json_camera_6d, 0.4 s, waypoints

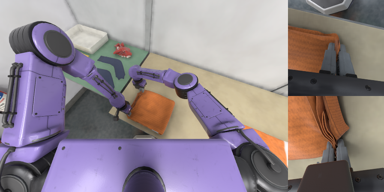R -16 -46 795, 19 54 82, -87 -29 39, 9. L -112 129 701, 19 54 82, -88 -29 39, 9. Base. Head 0 62. Camera 1499, 0 -47 -88
{"right": {"position": [-0.016, -0.046, 0.795], "rotation": [-0.449, 0.791, -0.417, -0.874, -0.291, 0.389], "gripper": 0.009}, "left": {"position": [-0.112, 0.129, 0.701], "rotation": [-0.443, 0.791, -0.422, -0.877, -0.286, 0.386], "gripper": 0.009}, "base": [0.000, 0.000, 0.000], "head": [0.001, 1.083]}

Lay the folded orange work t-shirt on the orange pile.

{"right": {"position": [-0.012, -0.053, 0.779], "rotation": [-0.449, 0.789, -0.420, -0.876, -0.294, 0.383], "gripper": 0.006}, "left": {"position": [-0.110, 0.123, 0.686], "rotation": [-0.444, 0.789, -0.426, -0.879, -0.289, 0.380], "gripper": 0.005}, "base": [0.000, 0.000, 0.000], "head": [-0.001, 1.082]}
